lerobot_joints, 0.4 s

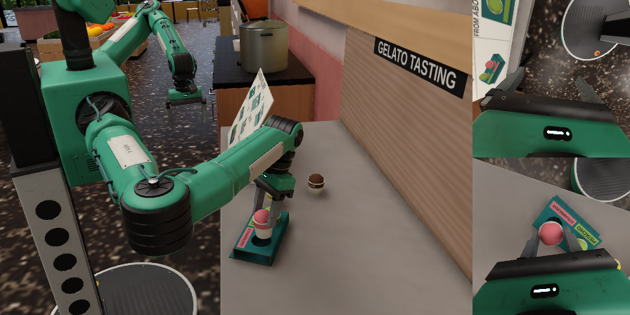R joints 112 91 -113 122 -84 103 28, 360 -482 106, -25 -2 -97, -7 100 0, 51. L joints 122 32 -113 134 107 -69 -6, 372 97 155, 0 0 -100, -99 17 0, 110. Torso joints 546. Base. Camera 2 -1131 631, 37 82 -44, 90 -43 -4
{"right_j1.pos": 112.5, "right_j2.pos": 91.3, "right_j3.pos": -112.8, "right_j4.pos": 122.3, "right_j5.pos": -84.3, "right_j6.pos": 102.8, "right_j7.pos": 28.0, "right_grip.pos": 47, "left_j1.pos": 122.0, "left_j2.pos": 32.0, "left_j3.pos": -112.5, "left_j4.pos": 134.0, "left_j5.pos": 107.0, "left_j6.pos": -68.9, "left_j7.pos": -6.1, "left_grip.pos": 100, "t1.pos": 546.3, "forward.pos": 0.0, "left.pos": 0.0, "turn_left.pos": 0.0}

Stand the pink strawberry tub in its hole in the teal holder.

{"right_j1.pos": 111.9, "right_j2.pos": 92.3, "right_j3.pos": -112.9, "right_j4.pos": 123.2, "right_j5.pos": -84.0, "right_j6.pos": 102.4, "right_j7.pos": 30.5, "right_grip.pos": 43, "left_j1.pos": 122.0, "left_j2.pos": 31.9, "left_j3.pos": -112.5, "left_j4.pos": 134.0, "left_j5.pos": 106.9, "left_j6.pos": -68.9, "left_j7.pos": -6.1, "left_grip.pos": 100, "t1.pos": 546.4, "forward.pos": 0.0, "left.pos": 0.0, "turn_left.pos": 0.0}
